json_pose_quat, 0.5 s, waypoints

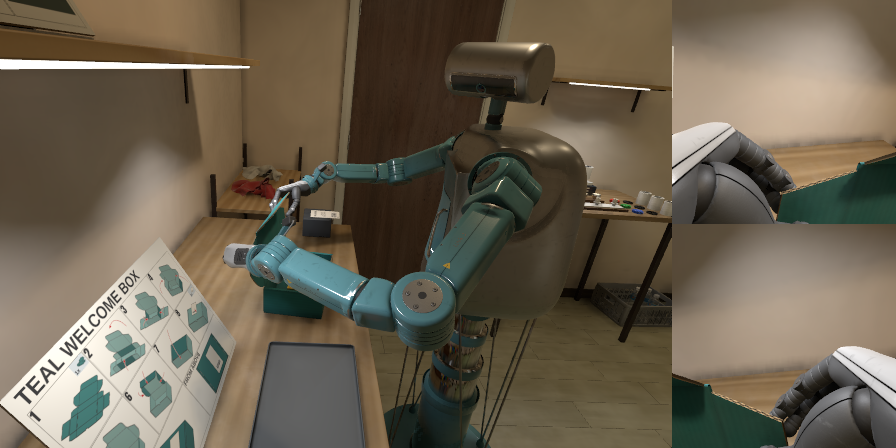R 592 -108 178, -6 82 -57, 100 7 0, 18, tips 15 30 124, 21 62 126, 4 65 125. L 565 217 179, 8 -81 -57, -100 -9 0, 18, tips 16 -30 124, 21 -63 126, 4 -64 125. Base. Camera 245 977 611, 15 -92 -38, -98 -19 7
{"right": {"position": [0.592, -0.108, 0.178], "rotation": [0.339, -0.603, -0.650, -0.314], "gripper": 0.018, "thumb": [0.015, 0.030, 0.124], "index": [0.021, 0.062, 0.126], "middle": [0.004, 0.065, 0.125]}, "left": {"position": [0.565, 0.217, 0.179], "rotation": [0.310, 0.656, -0.597, 0.341], "gripper": 0.018, "thumb": [0.016, -0.030, 0.124], "index": [0.021, -0.063, 0.126], "middle": [0.004, -0.064, 0.125]}, "base": [0.000, 0.000, 0.000]}

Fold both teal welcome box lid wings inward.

{"right": {"position": [0.590, -0.093, 0.179], "rotation": [0.337, -0.607, -0.647, -0.316], "gripper": 0.004, "thumb": [0.015, 0.036, 0.124], "index": [0.021, 0.053, 0.125], "middle": [0.004, 0.057, 0.125]}, "left": {"position": [0.568, 0.201, 0.179], "rotation": [0.310, 0.656, -0.597, 0.342], "gripper": 0.001, "thumb": [0.015, -0.038, 0.124], "index": [0.021, -0.051, 0.125], "middle": [0.004, -0.054, 0.125]}}
